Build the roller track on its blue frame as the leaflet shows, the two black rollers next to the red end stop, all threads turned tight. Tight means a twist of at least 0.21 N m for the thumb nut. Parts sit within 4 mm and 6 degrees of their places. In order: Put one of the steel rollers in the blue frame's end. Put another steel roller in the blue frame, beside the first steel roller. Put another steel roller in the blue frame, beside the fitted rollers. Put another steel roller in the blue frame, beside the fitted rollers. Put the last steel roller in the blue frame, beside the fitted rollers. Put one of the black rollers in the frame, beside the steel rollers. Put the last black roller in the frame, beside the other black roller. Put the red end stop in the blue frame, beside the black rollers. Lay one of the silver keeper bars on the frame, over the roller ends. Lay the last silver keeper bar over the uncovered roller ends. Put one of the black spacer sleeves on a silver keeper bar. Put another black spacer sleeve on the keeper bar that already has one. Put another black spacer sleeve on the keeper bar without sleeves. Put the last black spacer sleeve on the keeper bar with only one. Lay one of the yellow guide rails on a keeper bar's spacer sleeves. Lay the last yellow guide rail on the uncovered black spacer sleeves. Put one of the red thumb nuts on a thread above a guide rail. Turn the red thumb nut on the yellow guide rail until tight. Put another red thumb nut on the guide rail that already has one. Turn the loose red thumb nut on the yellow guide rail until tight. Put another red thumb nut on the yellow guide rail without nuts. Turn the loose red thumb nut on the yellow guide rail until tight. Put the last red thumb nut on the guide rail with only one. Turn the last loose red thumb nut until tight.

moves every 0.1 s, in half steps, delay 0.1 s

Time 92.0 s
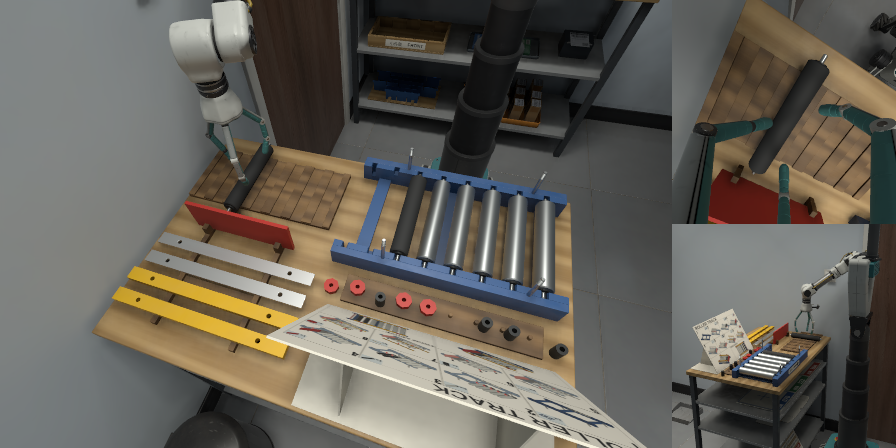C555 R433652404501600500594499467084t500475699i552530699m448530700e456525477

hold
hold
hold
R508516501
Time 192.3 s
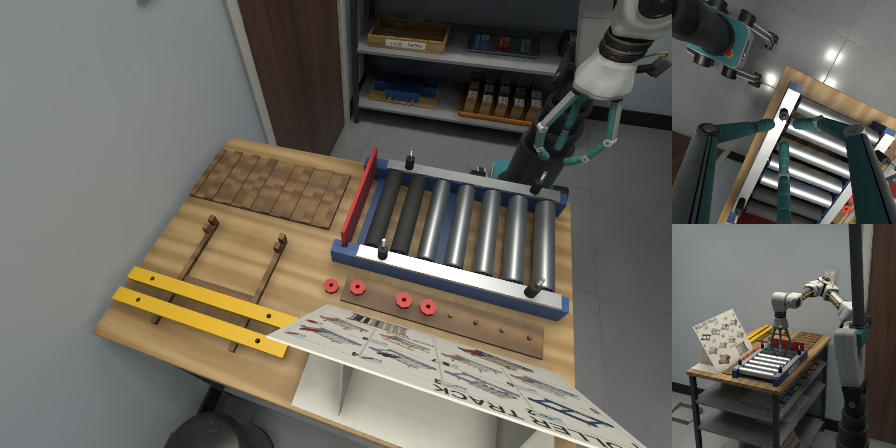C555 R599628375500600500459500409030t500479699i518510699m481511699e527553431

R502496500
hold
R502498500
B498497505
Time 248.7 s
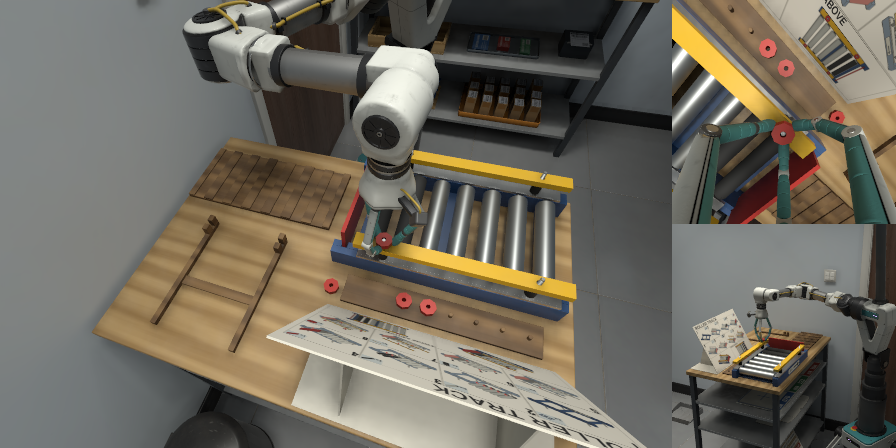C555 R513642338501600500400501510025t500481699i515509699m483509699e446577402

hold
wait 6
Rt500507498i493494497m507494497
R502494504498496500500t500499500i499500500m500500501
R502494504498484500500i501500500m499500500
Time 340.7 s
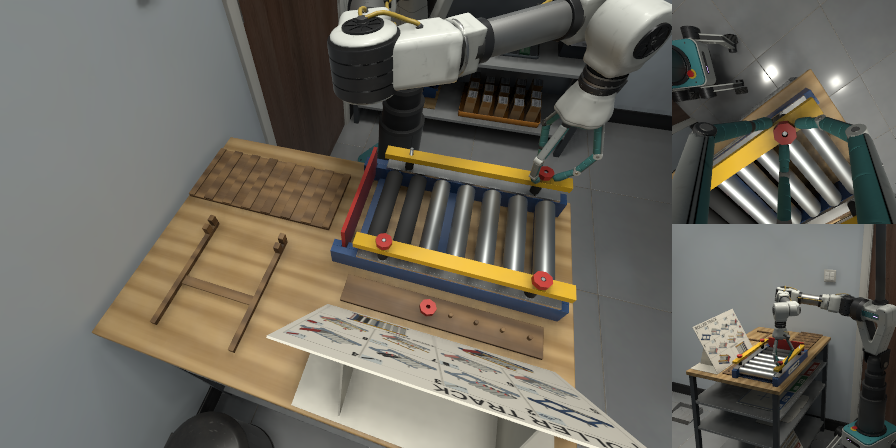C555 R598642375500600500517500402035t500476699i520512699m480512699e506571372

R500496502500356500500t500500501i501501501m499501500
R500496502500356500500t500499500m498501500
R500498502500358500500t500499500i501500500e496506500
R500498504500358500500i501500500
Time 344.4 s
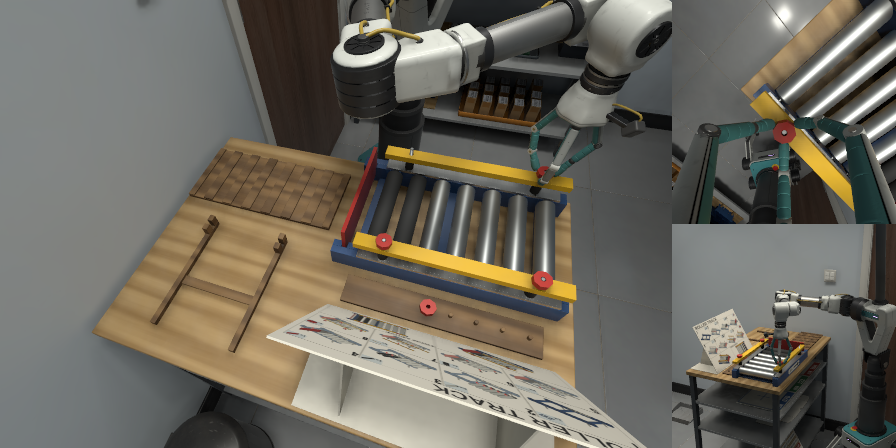C555 R598641375499600500400499504029t500480699i519511700m483510699e507576372

R500498502500634500500t500502499i496497498m502498499e496500500
R500498502500646500500t500508497i489494497m508495497
R500498502500648500500t500514495i484491495m513492495e492490501
R500496502500648500500t500516495i482490494m515491494
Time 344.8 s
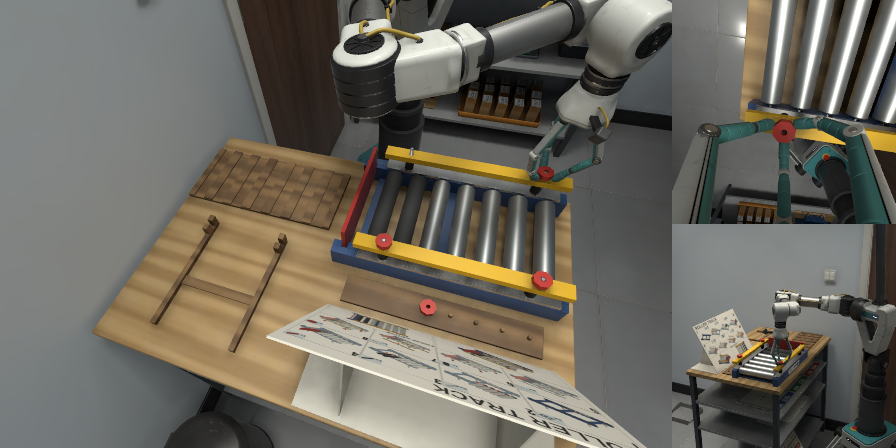C555 R598642375500600501431499572026t500480699i518510699m485509699e507576372

R498496504500648500500i483490494
R498498504500648500500t500514495i484490494
R498496504500648500500i485490494e496492502
R497496506500648502500
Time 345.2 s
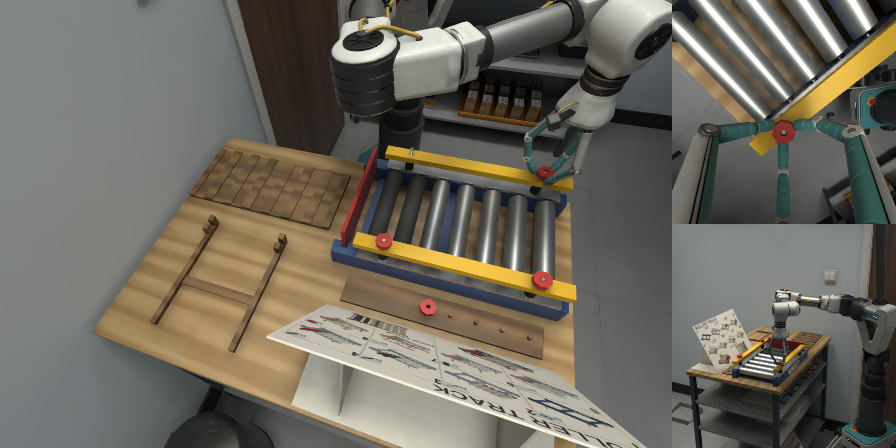C555 R599642375501600501511499599025t500480699i516510699m484507699e507575372

R497496506500648502500
R497496506500648500500t500514496i486489495m517493494
R497496506500648500500e496492502
R497496508500648500500i487488495
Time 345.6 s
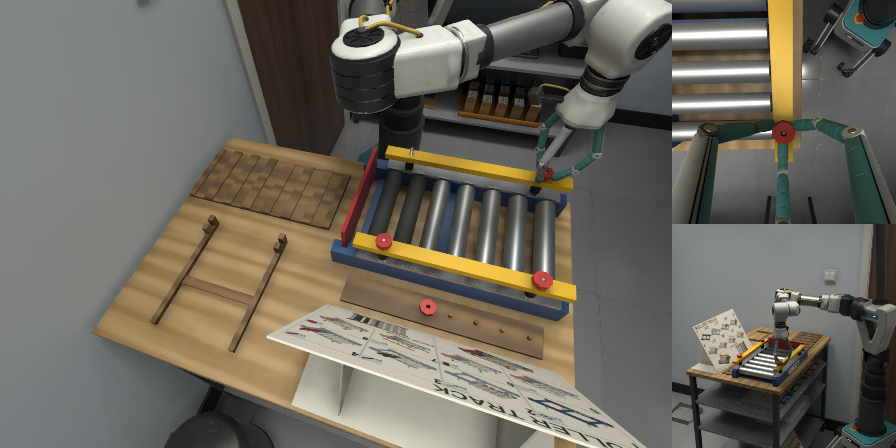C555 R599642374501600500584500555025t500480699i516511699m484508699e507574372

R499496508500648500500
R499496508500648500500
R499496508500648500500e500494500
R501496508502648500500t500514496i486487494m517491494e500492500
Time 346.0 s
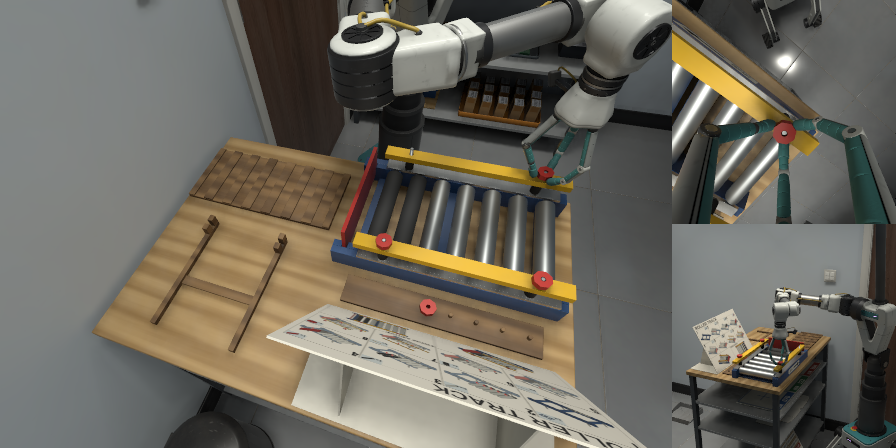C555 R598642374500600499595499470025t500481699i517511699m485509699e506573372

R501496508500648500500e502492500
R503496508500648500500e502494500
R503496508500648500500e498490502
R503496508500648498500
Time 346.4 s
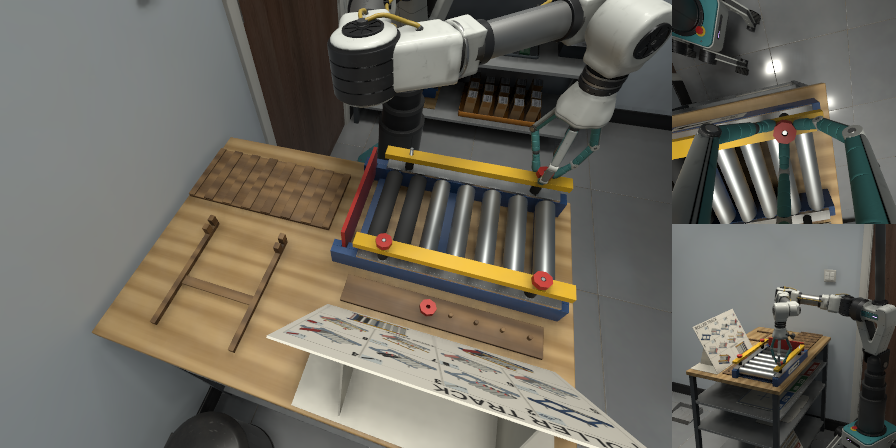C555 R598642374500600499538499407025t500481699i517511699m485509699e506571372

R503496506500648498500
R503498506500648500500
R504496504500648500500t500513496i485486493m515489493e502494500
R504496504500640500500
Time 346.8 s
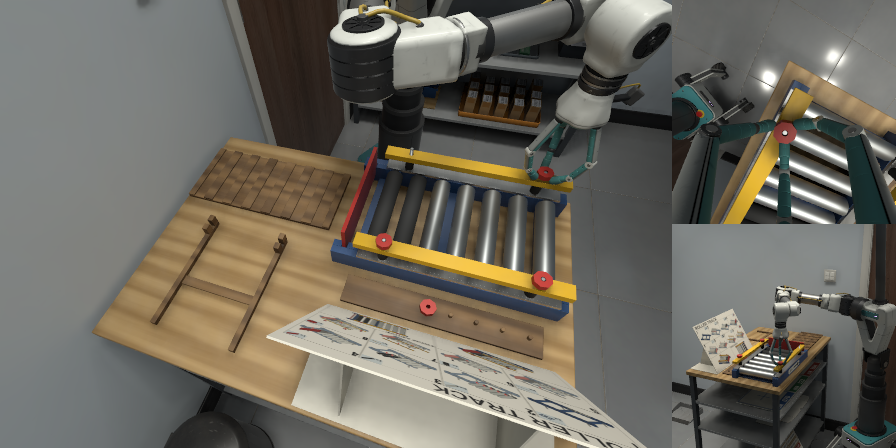C555 R598642375500600500453499412025t500481699i518511699m485509699e507570373

R504496504500600498500
R504496504500552498500
hold
hold
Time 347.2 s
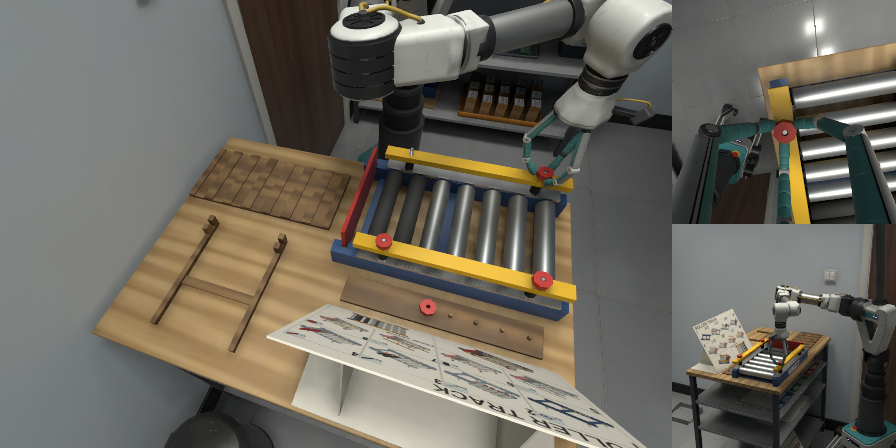C555 R598642375500600500414500449025t500481699i518510699m486509698e507569373

hold
Rt500510497i488490495m510492496
R504496502500496500500t500503499i496496499m504497499
R502496502500484500500t500499500i501500500m499500500
R502496502500464500500t500499500i501500500m499500500
R502496502500424500500t500498500i502501500m499501500e498504500
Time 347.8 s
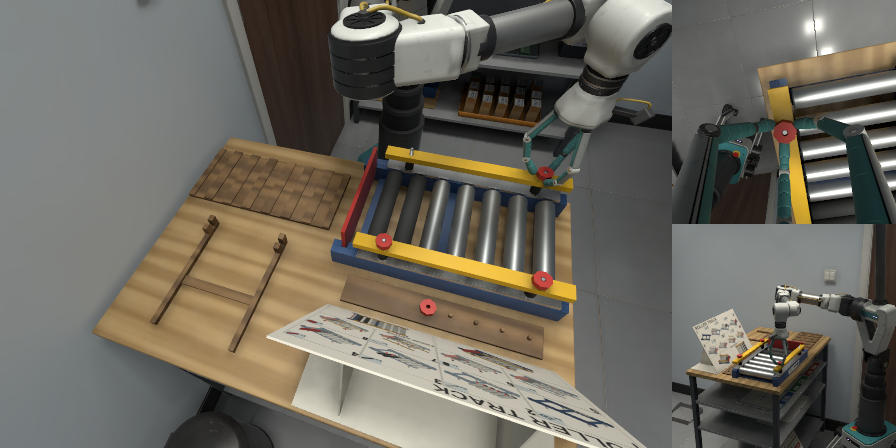C555 R598642375500600500415500448027t500480699i519511699m485509699e507569373

R502496502500388500500t500498500i502501500m499501500
R502496502500364500500t500498500i502501500m499502499
R500498502500356500500e494508499
R500498502500352500500t500499500
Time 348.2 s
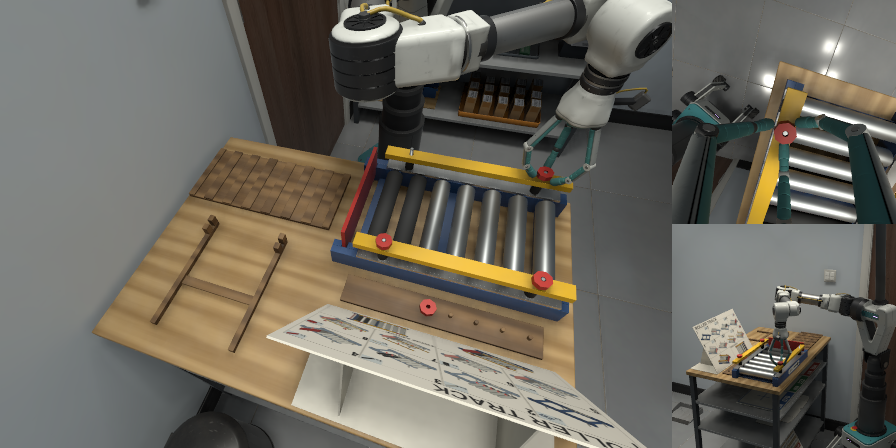C555 R598642375500600500455500411032t500478699i521512699m482511699e507570372

R500498504500352500500
R500498504500352500500e494508499
R500498504500352500500
R500496502500352500500
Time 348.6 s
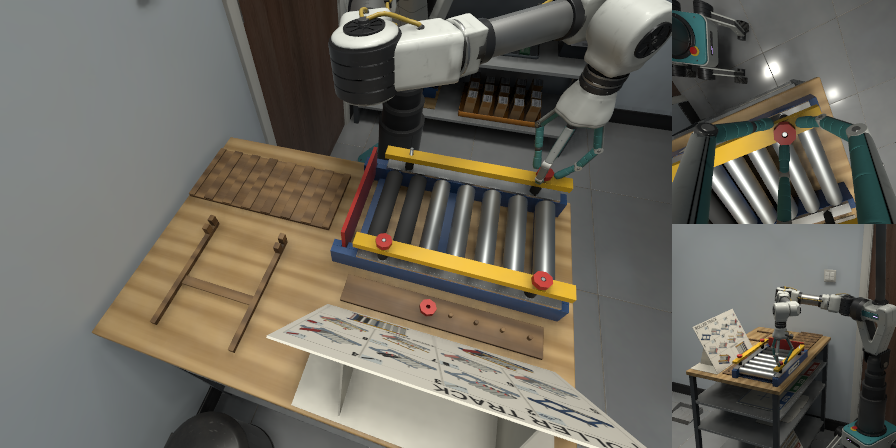C555 R598642375500600500540500408034t500477699i522512699m481512698e507571372

R500496502500352500500
R502498502500352500500e496508500
R500498502500352500500
R500496504500352500500
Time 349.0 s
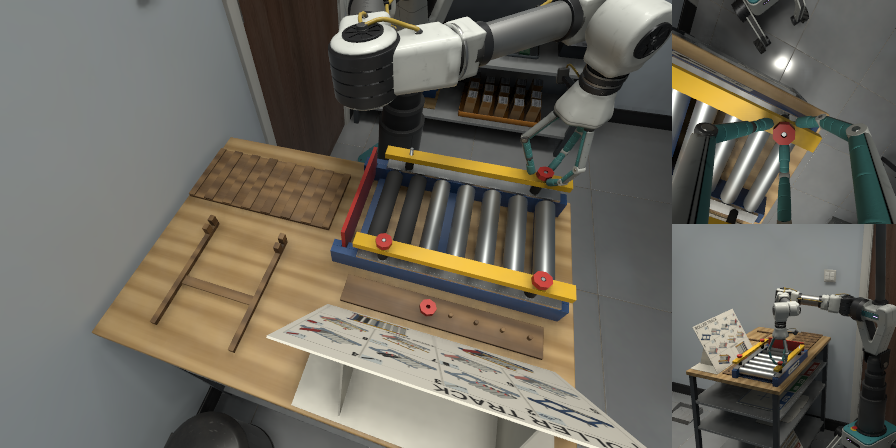C555 R598642375500600500596500472034t500477699i522512699m481512698e506573372

R500498504500352500500e496506500
R500498502500354500500m501499500
R500496502500354500500
R500496502500352500500
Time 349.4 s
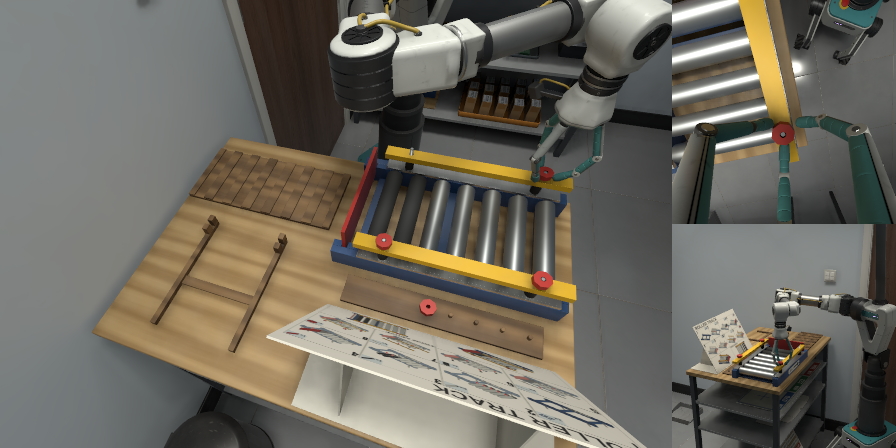C555 R598642375500600501583499556034t500477699i522512699m481511698e506574372

R500496502498352500500m501500500e498506500
R502498502498352500500
R502498504498352500500m498501500
R500498504500352500500
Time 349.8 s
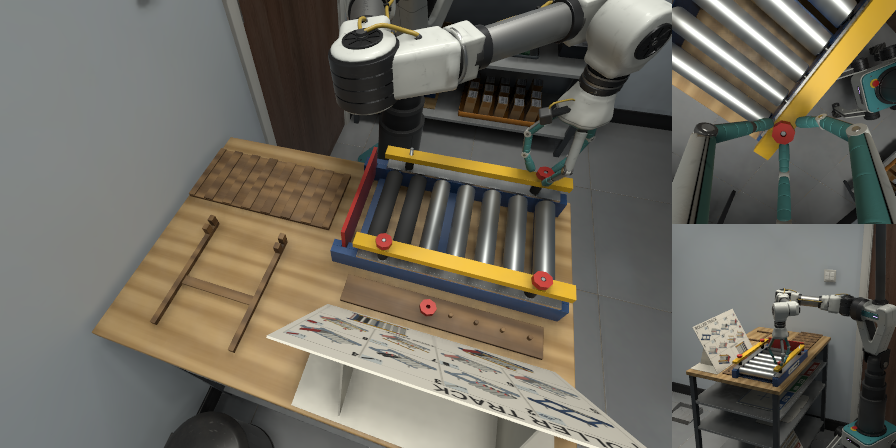C555 R598641374500600500510500600034t500477699i522512699m481511699e507575372

R500498502500352500500t500499500e498506500
R500496502500352500500m499501501
R500496502500352500500
R500496502500352500500t500499501m499500501e498506500
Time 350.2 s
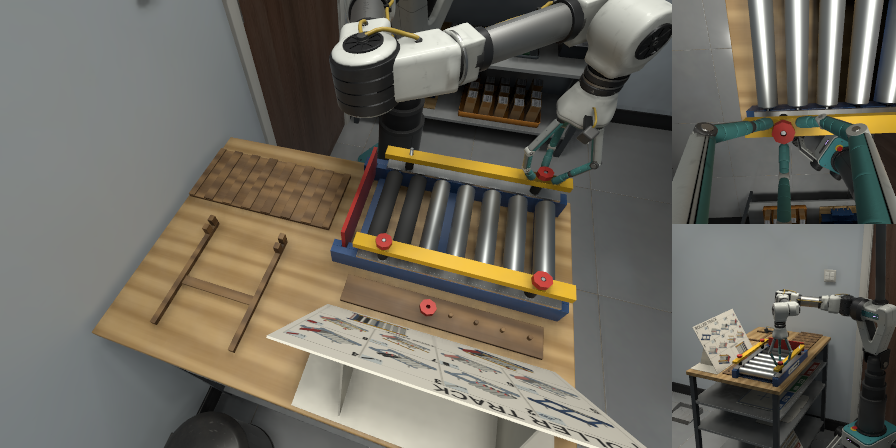C555 R598641375500600501429499571036t500476699i522512699m479512699e507576372

R500498502500362500500m499500500
R502498504500402500500
R502498504500448500500
hold
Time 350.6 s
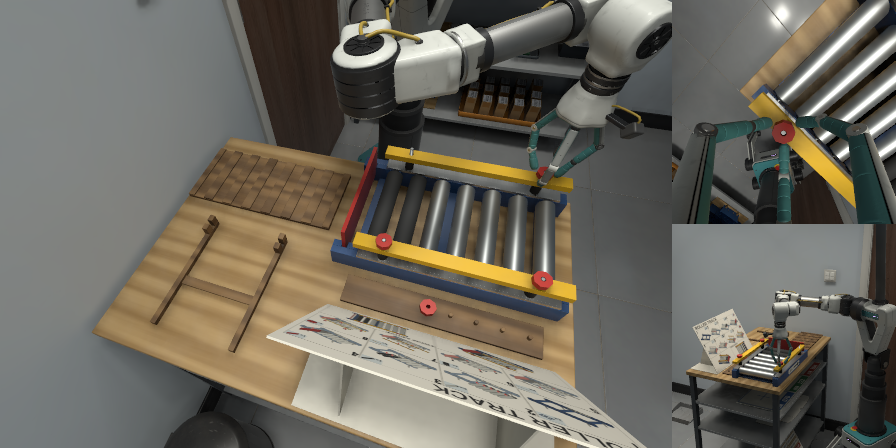C555 R598641374499600500400499499037t500475700i522512699m478513699e507577372

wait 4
R500496502
hold
hold
Rt500506500i496498500m504498500
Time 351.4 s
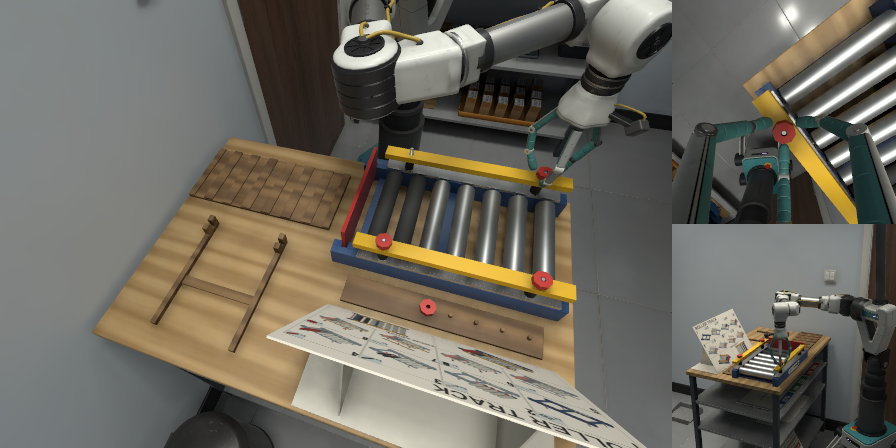C555 R598641374499600500400499491037t500475700i522512699m478513699e507577372

R500498502498502500500
R500498502498508500500t500506500i496498500m504498500
R500498504500522500500t500501499i496498500m504498500
R500498504500562500500i496498500m504497500
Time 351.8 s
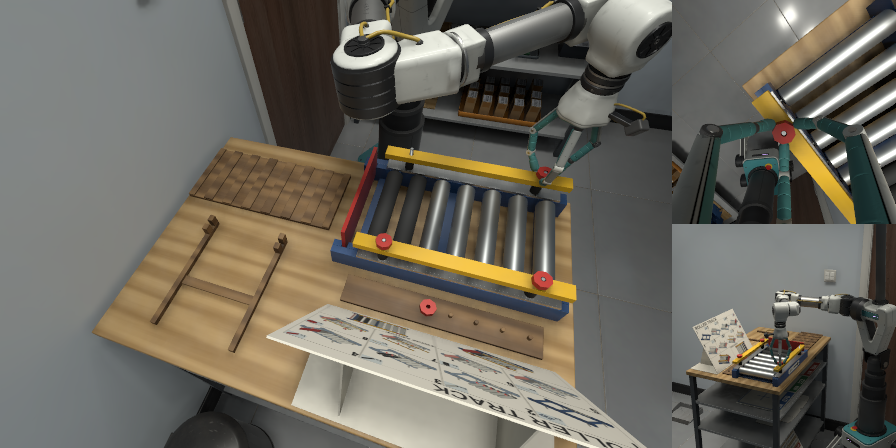C555 R598641374499600500400499494029t500480700i518510700m482511699e507577372

R500498502500604500500t500505499i497498499m502498499e496496500
R500498502500634500500t500511498i491495497m507494497
R500498502500644500500t500516496i484492494m514490494
R498498502500648500500t500516495i483490493m516488494e494494501
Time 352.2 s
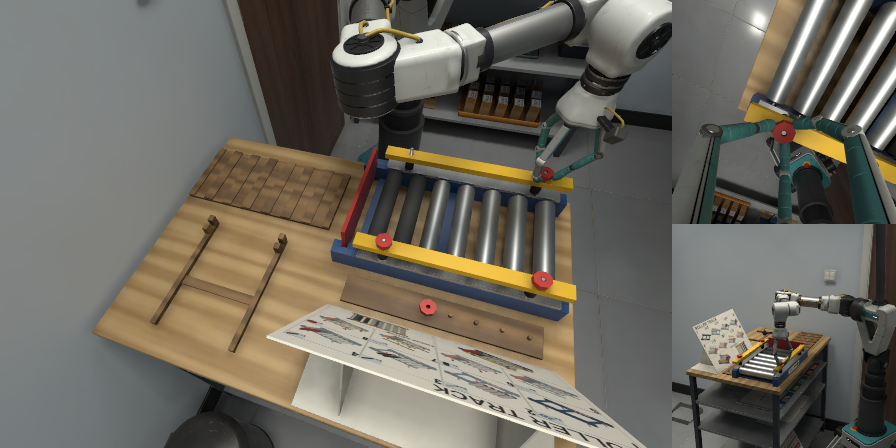C555 R598641374500600501414499551026t500481700i517510700m483511699e507576372

R498496504500648500500
R500496504500648500500
R500498504500648500500m515488494e494494501
R500496502500648502500
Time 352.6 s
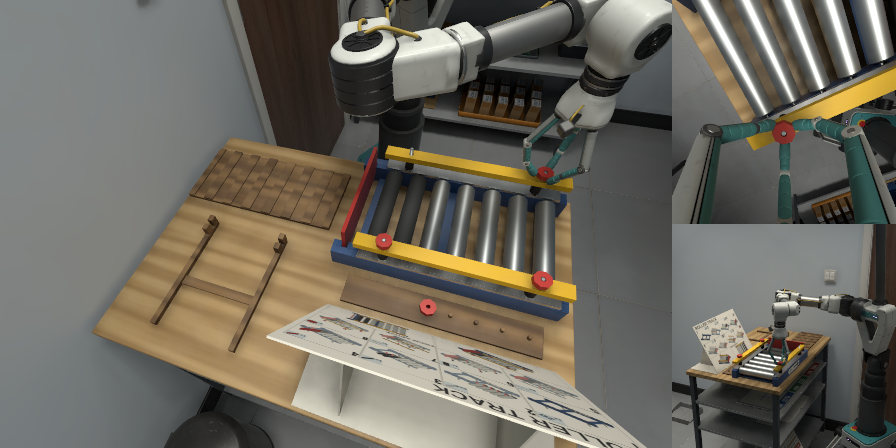C555 R598641374500600501484499599025t500481700i516510699m484511699e506576372

R500496504500648502500
R500498504500648500500e498492502
R500498504500648500500
R500496502500650500500
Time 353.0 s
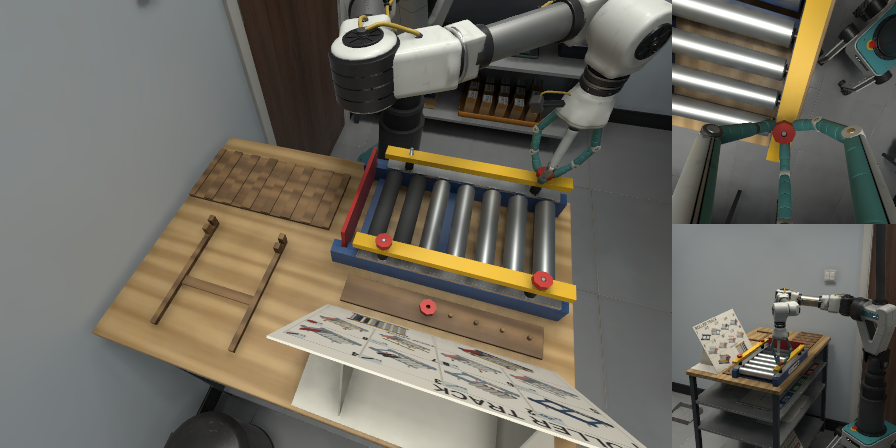C555 R598642374500600500566500575025t500482699i516510699m484511699e506574372

R500498502500650500500i485489494m515487494
R500496502500648500500e498496500
R500496504500648500500
R500496502500648500500
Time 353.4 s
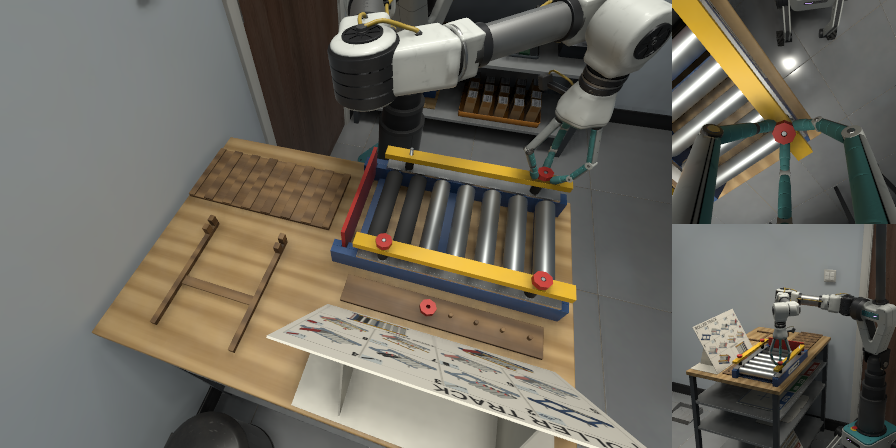C555 R598642374500600500600500497025t500482699i516510699m484511699e506573372

R500496504500648500500e494490501
R500496504500648500500m514486494
R500496504500648500500
R500498502500648500500
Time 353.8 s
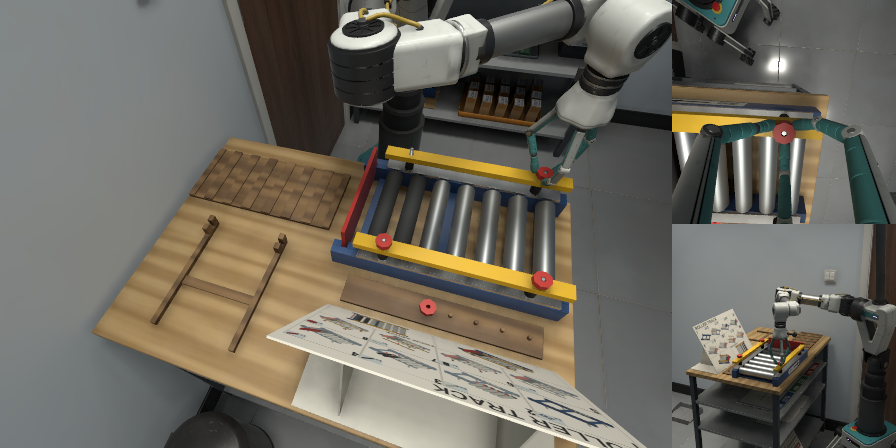C555 R598642374500600500562500421025t500482699i516510699m484511699e506572372

R500498502500648500500e494492501
R500498504500650500500
R500496504500650500500
R500498504498648500500
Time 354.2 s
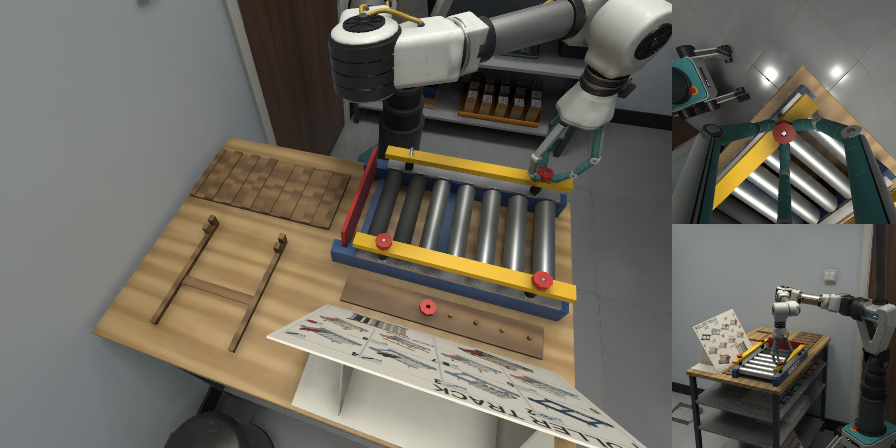C555 R598642374500600500478500402025t500482699i516510699m484511699e506570373

R500496502498640500500e496490502
R500496504498600500500
hold
Rt500515495i485488494m514486494
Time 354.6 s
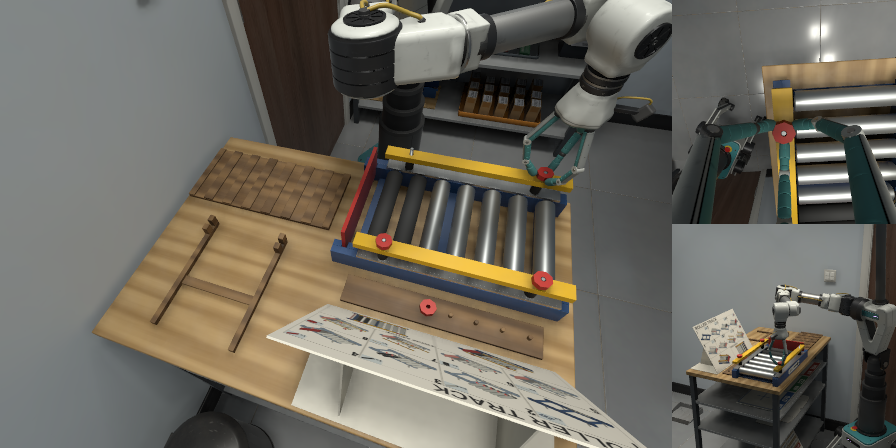C555 R598642374500600500418500443025t500481700i516510699m484510699e507569373

hold
R500496502500500500500
Rt500511497i489491496m510489496
Rt500504499i496497499m503496499
R500496504500496500500t500499500i500501500m500501500
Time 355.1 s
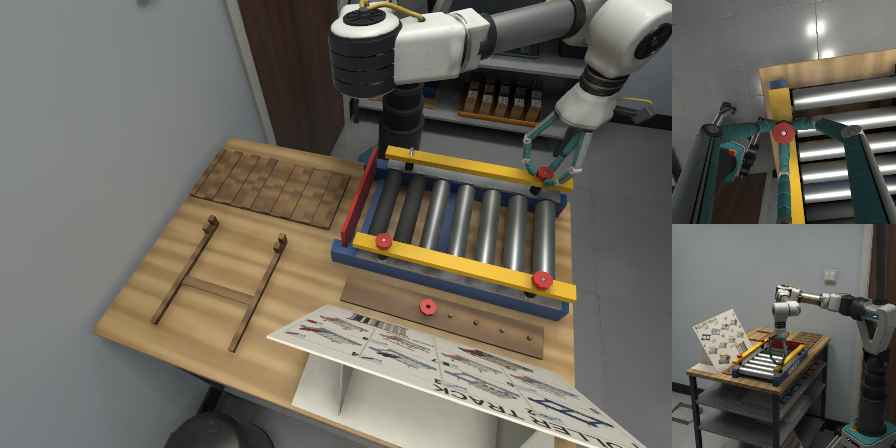C555 R598642374500600500416500445025t500481700i516509699m484510699e506569373

R500498504500484500500t500499500i501501500m499501500
R500498504500466500500t500499500i502501500m498501500
R500498502500428500500t500498500i502501500m498501500
R500498502500392500500t500496500i504501500m497502500
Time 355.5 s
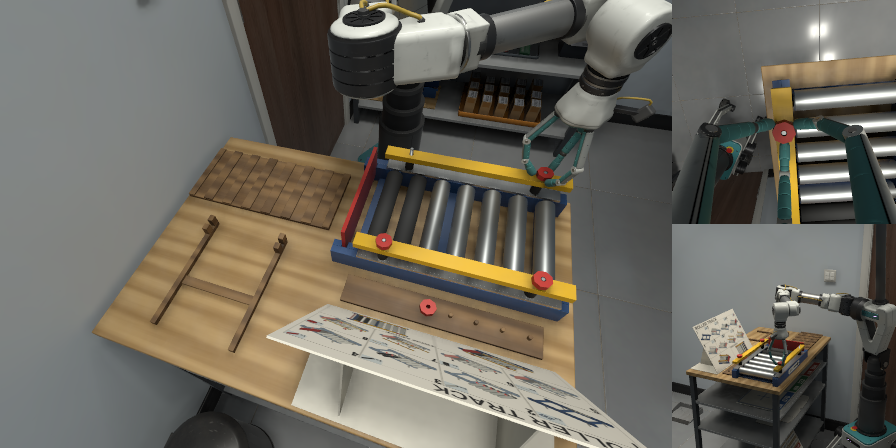C555 R598642374500600500421500439030t500479700i518511700m482511699e506569373

R500498502500368500500i503501500m497501500e500512498
R500498502500360500500
R500496504500358500500e496504500
R502496504500358500500
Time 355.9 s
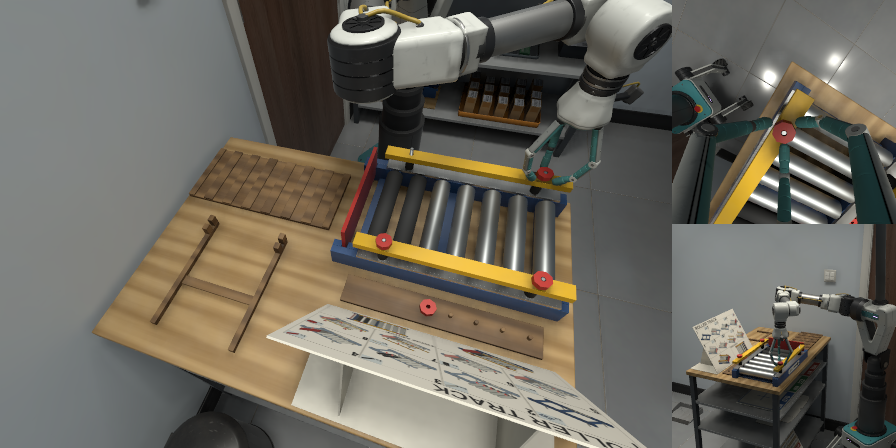C555 R598642374500600500479500402037t500475700i522512700m479513700e506571372

R500496504500356500500
R500498504500356500500
R500498502500356500500e496508500
R500498502500358500500
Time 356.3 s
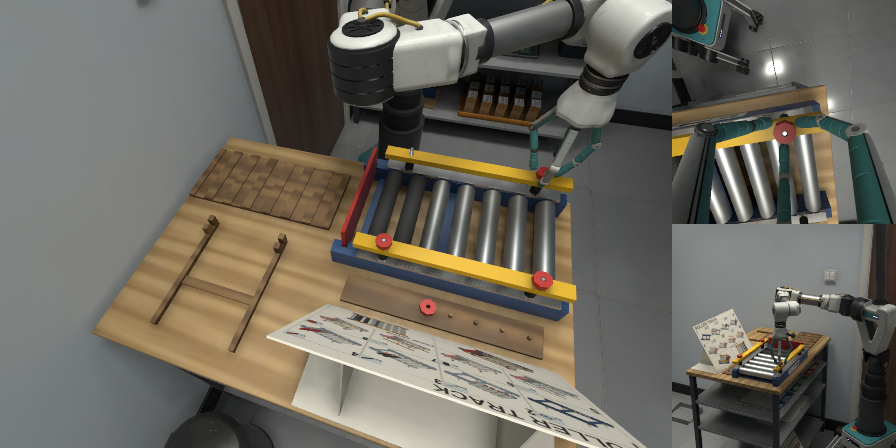C555 R598642374500600500560500420037t500475700i522512700m478513700e506572372

R502496502500358500500
R502498502500358500500e496506500
R502498502500356500500
R500498504500356500500
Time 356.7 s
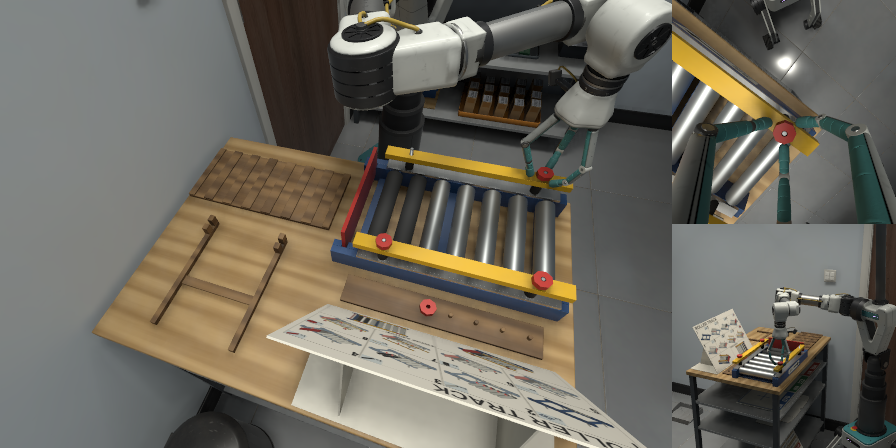C555 R598641374500600500600500491037t500475700i522512700m478513700e506573372

R500498504500356500500
R500498502500358500500e496506500
R500498502498358500500
R500496502498358500500
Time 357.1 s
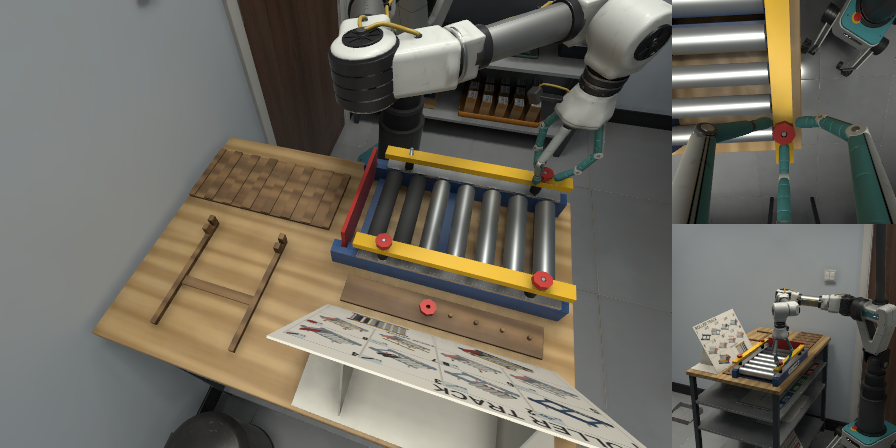C555 R598642374500600501572499570037t500475700i522512700m478513700e506574372

R500498504500356500500
R502498502500356500500e496506500
R502498504500356500500
R502496502500358500500
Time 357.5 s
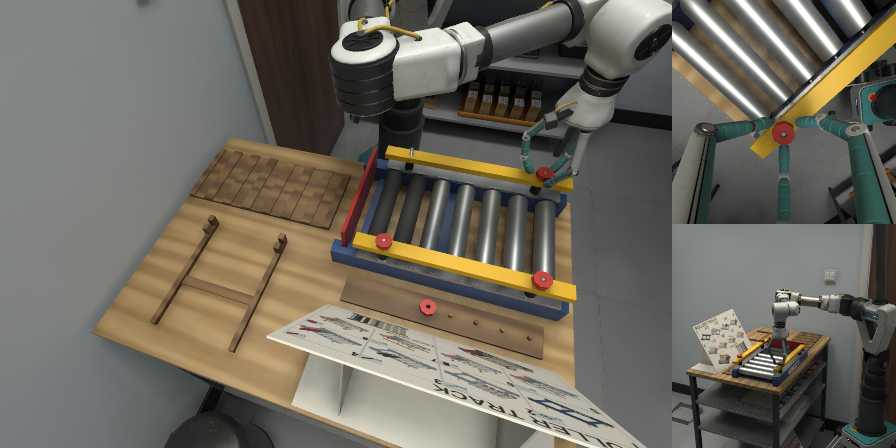C555 R598642374500600501495499600037t500475700i522512700m478513700e507576372

R500496504500358500500
R500498502500358500500e496506500
R500498504500356500500
R500498504500364500500
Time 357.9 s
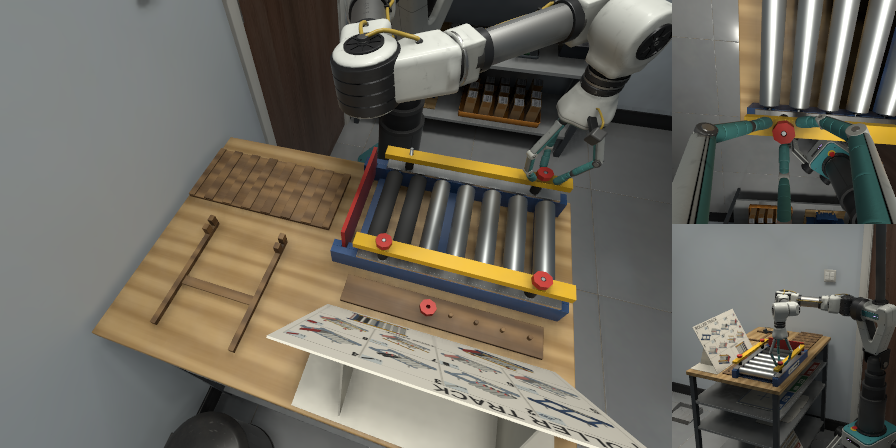C555 R598642374499600501422499563037t500475700i522512700m478513700e507577372

R500498504500404500500
R500498502500450500500
hold
hold
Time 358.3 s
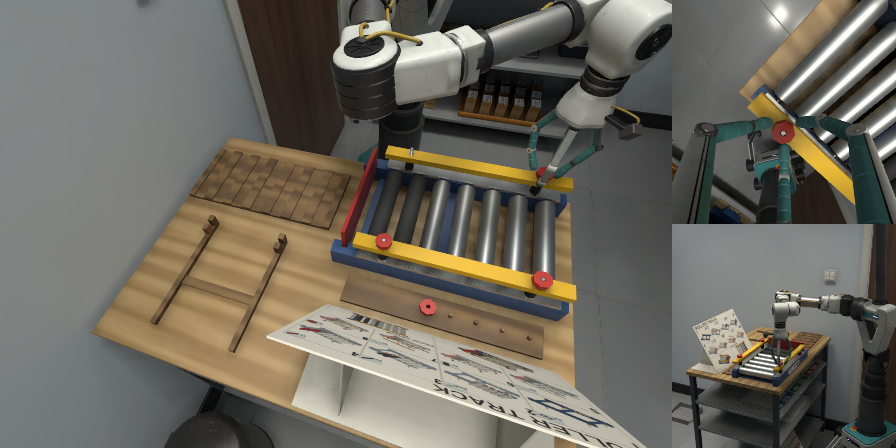C555 R598642374499600500400499505037t500475700i522512700m478513700e507577372

hold
Rt500504500i497499500m502498500
R500498504500502500500t500506500i495497500m504497500
R500498504500508500500t500506500i495497500m504497500
R500498504500520500500t500501500i495497500m504498500
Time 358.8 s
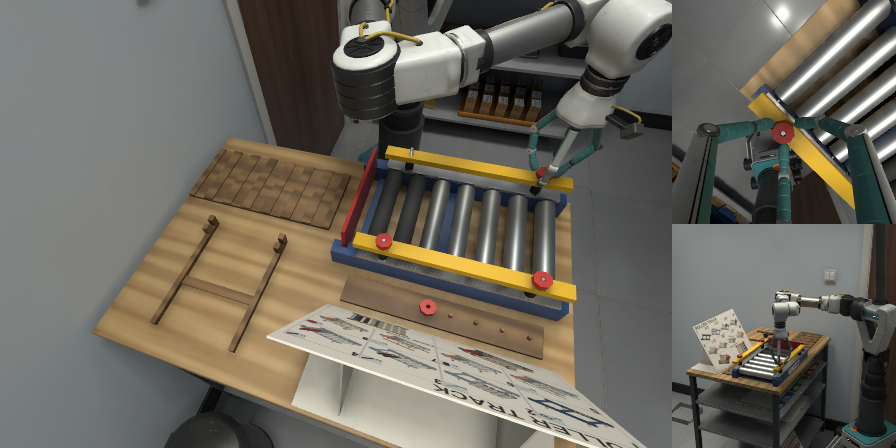C555 R598642374499600500400499504031t500478700i519511700m480511700e507577372

R500496502500558500500i499500499m504498500e492492501
R500498502498596500500t500503499i498499499m501499500
R502496502498622500500t500512496i489494496m509494496
R502498502498632500500t500518494i482489493m517487492
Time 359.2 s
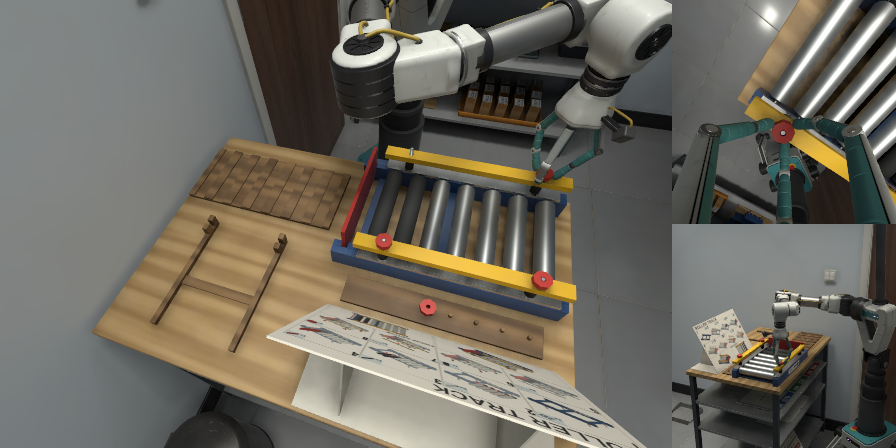C555 R598641374500600501405499531028t500479700i517510699m483511700e507576372

R500498502500634500500i482489493m517486492e498498500
R500498502500636500500m516485493
R500496502500636500500
R500496502500636500500e492492501
